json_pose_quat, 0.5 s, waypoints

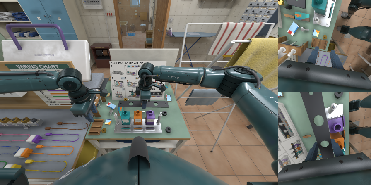R 460 -28 149, 0 2 -100, -100 0 0, 43. L 359 221 179, 0 0 -100, -100 0 0, 39. Base. Head 0 44. Camera 111 0 565, 72 0 -69, 0 -100 0
{"right": {"position": [0.460, -0.028, 0.149], "rotation": [0.010, -0.708, 0.707, 0.007], "gripper": 0.043}, "left": {"position": [0.359, 0.221, 0.179], "rotation": [0.000, -0.708, 0.706, 0.001], "gripper": 0.039}, "base": [0.000, 0.000, 0.000], "head": [-0.002, 0.760]}

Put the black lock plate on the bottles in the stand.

{"right": {"position": [0.412, 0.004, 0.177], "rotation": [0.001, -0.705, 0.709, 0.002], "gripper": 0.033}, "left": {"rotation": [0.001, -0.708, 0.706, 0.003]}}
